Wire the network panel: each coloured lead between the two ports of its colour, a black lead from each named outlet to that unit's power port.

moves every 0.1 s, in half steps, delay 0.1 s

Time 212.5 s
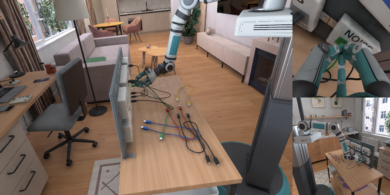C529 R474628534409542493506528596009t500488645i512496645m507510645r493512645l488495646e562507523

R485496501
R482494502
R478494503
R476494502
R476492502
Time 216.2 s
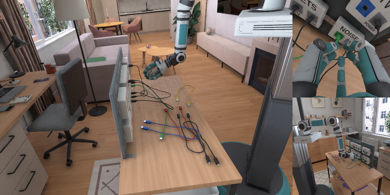C529 R493613536409541494506528596024t500480647i519494647m512517647r488516646l481494647e566490530

R521428525
R511418534
R503416537
R495420537
R486434533
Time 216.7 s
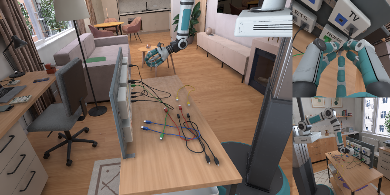C529 R496592544409541494506528596024t500480647i519494647m512517647r488516646l481494647e573471533

R472458524
R467480514
R479494505
hold
R502500501
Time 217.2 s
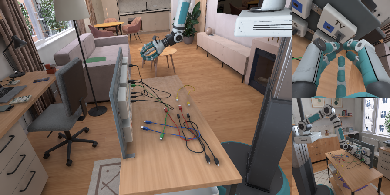C529 R490584549409541493506528596024t500480647i519494647m512517647r488516646l481494647e576464531

hold
R500502500
R482504498
R459508496
R443516494
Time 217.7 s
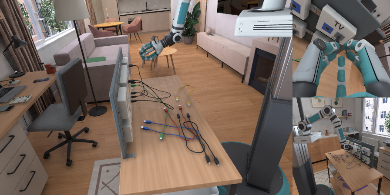C529 R488584549409541494506528596024t500480647i519494647m512517647r488516646l481494647e575465531

R436524494
R444530495
R460534498
R479534499
R492528499t500502500i498500500m499498500r500499500l502500500
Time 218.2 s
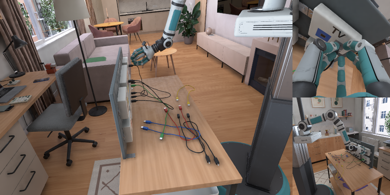C529 R472592548409541493506528596024t500480647i519494647m512517647r488516646l481494647e568475528

R500516500t500505500i495501500m497496500r502496500l505501500
R504510501
R504506501t500505500i495502500m497496500r503496500l505502500
R504504501t500501499i498501499m498498499r501499499l502501499
R502504501t500503498i495502497m497495497r503496497l505503497
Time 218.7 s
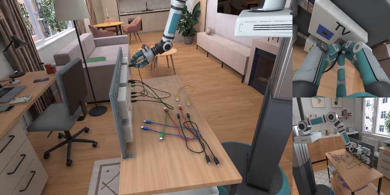C529 R471596547409541494506528596015t500485647i514495647m509512647r491513647l486494647e567480528

R499502502t500503498i495502497m497495497l505503497
R497498501t500503499r502496498
R498494499t500502500i498501499m499498499
R496494501r501496499
R492496499
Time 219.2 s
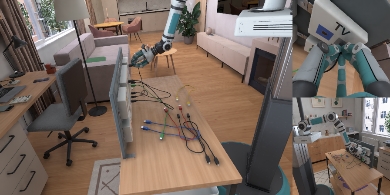C529 R471596547409541494506528596010t500487645i511496645m507509645r492513645l487495646e567480528

R489494500
R485494501
R483494500
R481494499
R481494499
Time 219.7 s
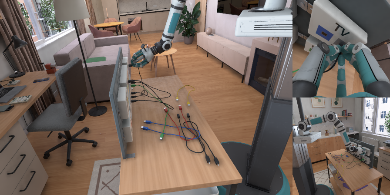C529 R471596547410542493506528596010t500488646i511496645m506509645r492512646l486495646e567480527

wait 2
R485496501
R489496500
R494498500
R497498501
R502500501
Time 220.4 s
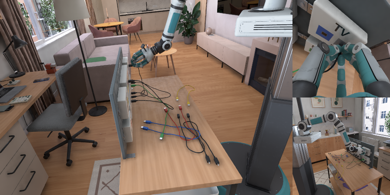C529 R471596547410542493506528596010t500488645i511496645m506509645r491512646l486494646e567479527

R506498502
R506496500t500499500i501500500m501501500r500499499l502502499
R508492501t500495501i505498501m503504501r498502500l497501500
R508492501t500492501i508497502m505507502r496504501l494500501
R508492501l493499501
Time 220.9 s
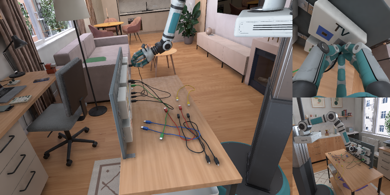C529 R471595547409541494506528596010t500487646i512496645m507510645r492512646l487494646e567479528

R513488500m503504501r497503501
R518480502l498499500
R528474504i501500500
R542472502
R552472504
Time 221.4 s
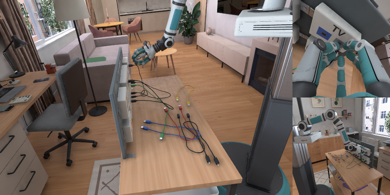C529 R476590548409541494506528596024t500480647i519494647m512516647r488516647l481494647e569473528

R558474504
R554482505
R544488503499500502500
R525496503
R508500501
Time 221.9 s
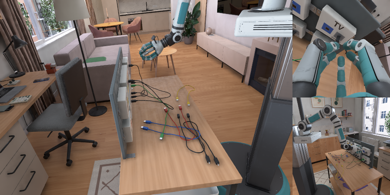C529 R489584549409541494506528596025t500480647i519494647m512517647r488516647l481494647e575464531

hold
hold
R521490490
R537484479
R541496457
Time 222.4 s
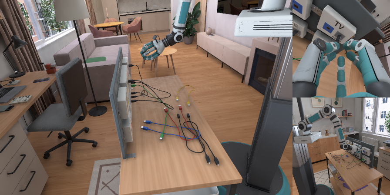C529 R491583548409540494506528596025t500480647i519494647m512517647r488516647l481494647e576463531

R536518436
R528536423
R520546416
R514552414500500500500
R512556415
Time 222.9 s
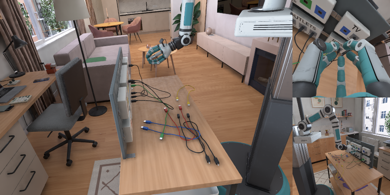C529 R499588531409540494506528596025t500480647i519494647m512517647r488516647l481494647e572464525

R509556418
R506558419
R499560421
R494560423
R489556432
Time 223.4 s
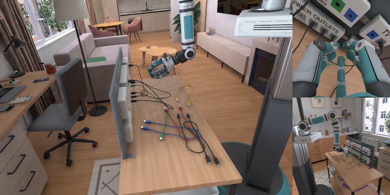C529 R500604508409541494506528596025t500480647i519494647m512517647r488516647l481494647e560478511

R483550443
R478540460
R477530477
R484516490
hold
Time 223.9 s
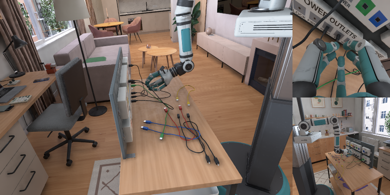C529 R494616494409540494506528596025t500480647i519494647m512517647r488516647l481494647e554490498

hold
hold
R481504499
R456508499
R439516497
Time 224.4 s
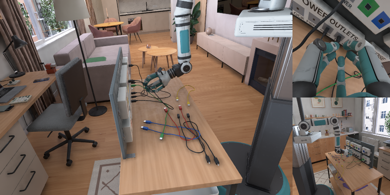C529 R490617494409540494506528596025t500480647i519494647m512517647r488516647l481494647e553491497

R437522496
R446530497501500498500
R460534498
R478532501
R491528501t500502500i498501500m499498500r501499500l502501500
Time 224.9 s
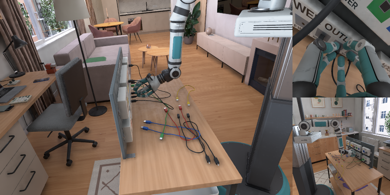C529 R476625493409541494506528596025t500480647i519494647m512517647r488516647l481494647e552499495

R500518500t500505500i495502500m497496500r503496500l505502500
R503510499m497496500
R504506501t500505500i495502500m497496500r503496500l505502500
R504506501t500501499i497501498m498497498r502497498l503501498
R502504501t500503498i495502497m497495497r503495497l506502497
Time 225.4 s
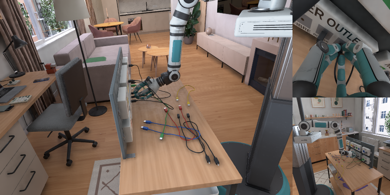C529 R475628493409541494506528596015t500485647i514496647m509512647r491513647l485494647e552504494

R500500500t500503498i495501497r503495497
R498496499t500503499m498497499
R498494499i498501499l504503498
R496494501
R493494502
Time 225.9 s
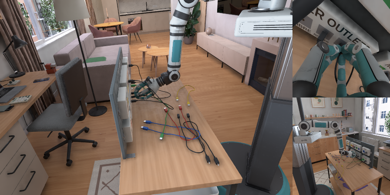C529 R475628493409542494506528596010t500487645i511496645m507509645r492512646l487494646e552504494

R489494500
R487494502499500502500
R483494500
R480492501
hold
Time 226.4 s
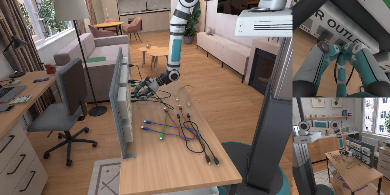C529 R475628493410543493506528596010t500488645i511496645m506509645r492513646l486495646e552503494

hold
hold
R489496502
R495496502
R501498503
R505498504
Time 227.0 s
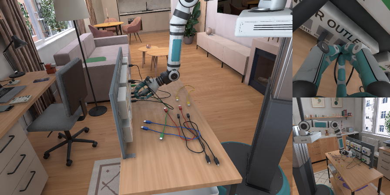C529 R475628493410543493506528596010t500488645i511496645m506509645r492513646l485495646e552503494

R508496503t500499501i501500501m501500500r501497499l503501499
R508494503t500495501i505498501m504504501r498501500l498500500
R508492501t500492501i508497501m505507501r496504500l495499500
R508490501i507498501r495504500l494499500
R510486502m503504501r497504501
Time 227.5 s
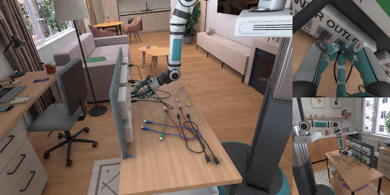C529 R476627493409541494506528596019t500482646i516495645m510513646r490514646l484494646e552502494

R516480502
R529474502l499500500
R543470505
R553472506
R557476506
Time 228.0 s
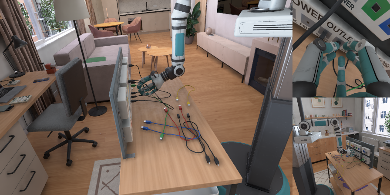C529 R483620494409541494506528596025t500480646i519494646m512516647r488517647l480493646e553495495

R552482504
R544488503
R525494503
R510500502
hold
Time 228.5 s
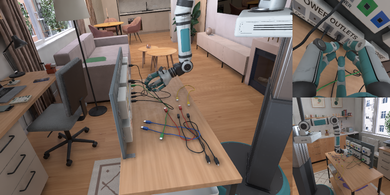C529 R494616494409541494506528596025t500480646i519494646m512516647r488517647l480493646e554489498

hold
R520484497500496500500
R541468492503492499500
R561462479505482493500
R572466467508470490500
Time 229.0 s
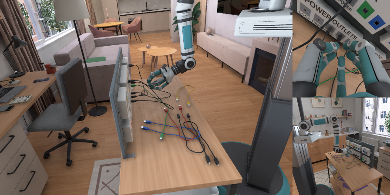C529 R499612493410543490502527596025t500480646i519494646m512516647r488517647l480493646e554486499

R577472451511462487500
R576482436512456485500
R567494422512452485500
R553506413512450483500
R536520407513450481500
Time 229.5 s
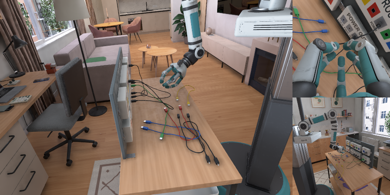C529 R519607475426556464468518593025t500480646i519494646m512516647r488517647l480493646e558472501

R520532405513450481500
R500544406512450483500
R485552412512452483500
R474560420512456485500
R467566428510460484500
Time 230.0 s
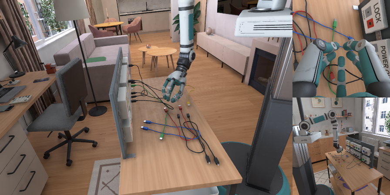C529 R520618449458572445433516572025t500480646i519494646m512516647r488517647l480493646e556472486

R465568443509464486500
R468568459508468490500
R480562474505480493500
R490550486503490497500
R498528495
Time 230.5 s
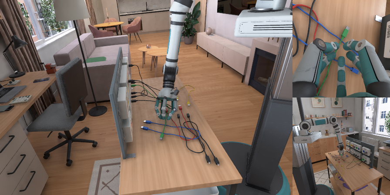C529 R512636437481579441417519553025t500480646i519494646m512516647r488517647l480493646e552488476

hold
hold
hold
R495500479502500501500t500498500i502499500m501502500r499501500l498500500
R487500455503498499500t500494500i506498500m503505500r497504500l495499500
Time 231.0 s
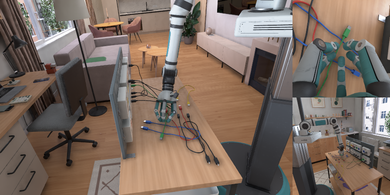C529 R512638436481579442417519552025t500480646i519494646m512516647r488517647l480493646e552492476

R480506437505498498500t500491500i509497500m505508500r495507500l492497500
R479512435507498498500m505507500r495506500
R482520444507498498500
R487528459506498500500r498502500
R495530479
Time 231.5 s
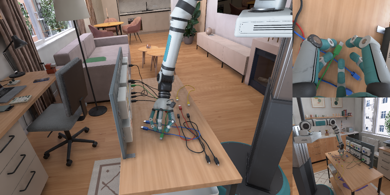C529 R506642421484583446416518552043t500470646i528491646m517524646r483523647l472491646e553496464

R499524491500500500500
R502514505
R506506513t500501500i499500500m499499500r501498500l501501500
R506502517t500503499i496501498m497496498r503496498l504502498
R508502518t500512495i483505492m490485492r511485492l516506492
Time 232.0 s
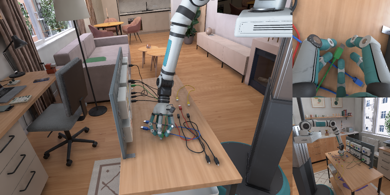C529 R506646420484583446416517552043t500471646i528491646m517524646r483523647l473491646e554501462

R508504513t500502500i498500500m499498500r501498500l501501500
R505504508t500501501i500500502m500500502r500500502l500500502
R502504505t500499503i503499504m502503504r498503504l497499504
R502502505t500502501m499499502r501499502
R502504505t500504501i497501501m498497501l502501502
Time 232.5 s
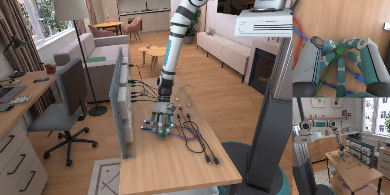C529 R507647423484583446416517552031t500476646i523492646m514519646r487518646l479493645e553501464

R503506503t500507497i491503496m494492496r506492496l507503497
R503508503t500518490i476508485m485479484r515479484l522508486
Rt500500501i500500501m500500501r499500500l499501501
R502502501m504506504l493499504
Rt500496502i505499503m502503503r498501502l497501502
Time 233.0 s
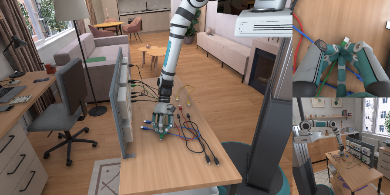C529 R507648424484583446416517552012t500485644i512495643m508510643r493511643l487494643e553502465

Rt500497501i505499502m503504502r496505503l494499503
Rl493499503
Rr495505503l492499504
R502506501r496505503l492498504
R503508503r496506502
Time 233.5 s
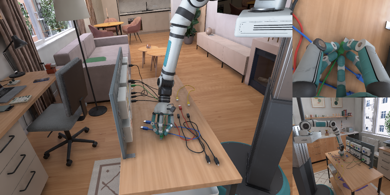C529 R507648423484583446416517552022t500480646i519494646m512516646r489514646l483495645e553502465

R503508503r496507503l492498503
Rr495507503l491498503
Rr494508504l490498504
R504508501l489498504
Rt500501500i499500500m499499500r497505503l494499503
R504506501t500505500i496501500m497496500r501500502l500501502
Rr501499502l501501502
R504502501t500505500i496502500m497496500r501498501l502501501
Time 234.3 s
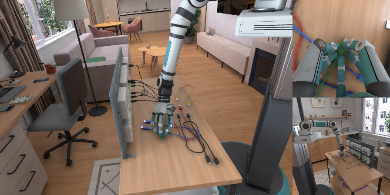C529 R507648424484583446416517552020t500481646i519494646m511515647r491513645l484494645e553502465

R503500499t500504500i496502500m497496500r501497501l498501501
R503498499t500501500i499501500m499499500r500499500l500502500
R502494501t500503498i495501497m497496497r502495497l505503498
R502490501t500504498m497496497r503495497
R502484501i496501498
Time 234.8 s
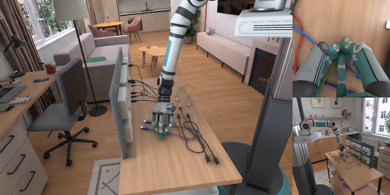C529 R507647424484583446416517552011t500486646i514496646m508511646r492512647l486495646e553501465

R502480501
R502476501
R502470501
R503470499
R503482499
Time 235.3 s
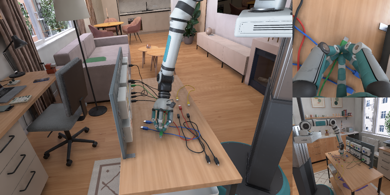C529 R507641424484583446416517552008t500488646i512496645m507509645r494511646l488495646e553495465

hold
hold
hold
R523496513
R545492523
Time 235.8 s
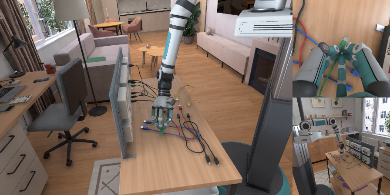C529 R507639424484583446416517551008t500488646i512496645m507509645r494511646l488495646e553493465

R562488533
R573486539
R580484550
R583484560500504500500
R582482566498512499500
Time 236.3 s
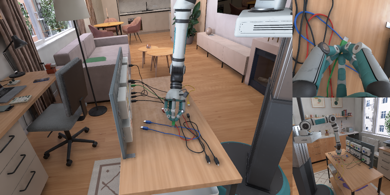C529 R525635435484583446416517552008t500488646i512496645m507509645r494511646l488495646e554485470

R577480570496520501500
R568478576495526502500
R564476581494530500500
R555472584494532500500
R544470584493534502500
